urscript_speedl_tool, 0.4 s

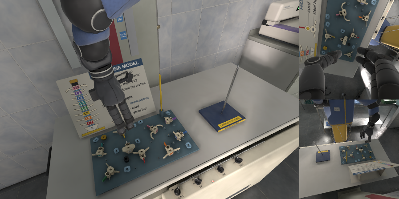R -137 383 322, 2 100 -6, 60 -6 -80, 42, tips 0 -33 177, 15 31 178, -15 31 178. Base. Camera 616, -6 67 74, 100 9 0

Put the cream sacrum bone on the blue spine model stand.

speedl(in_tool([-0.005, 0.007, 0.031, -0.03, -0.03, -1.41]), a=5)
rq_move(184)
set_thumb([0.000, 0.000, 0.000])
set_index([0.000, 0.000, 0.000])
set_middle([0.000, 0.000, 0.000])
set_base([0.000, 0.000, 0.000])
